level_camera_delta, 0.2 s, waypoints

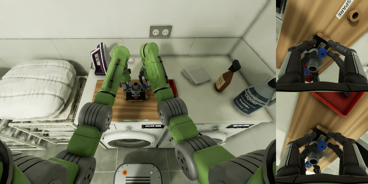R 56 617 503, 0 100 0, 55 0 -84, 29, tips 18 -23 147, 18 22 146, -18 23 147, -18 -23 147. L -85 616 478, 0 100 0, -55 0 84, 29, tips 18 23 146, 18 -22 147, -18 -23 147, -18 24 146. Base. Head 0 54. Camera 744, 0 82 58, 100 0 0

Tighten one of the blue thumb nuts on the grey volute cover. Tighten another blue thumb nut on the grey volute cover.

R497500505500466500493t500505500i500496500m500494500r500505500 L504500496500466500492t500495500i500505500m500505500r500496500 B500500500
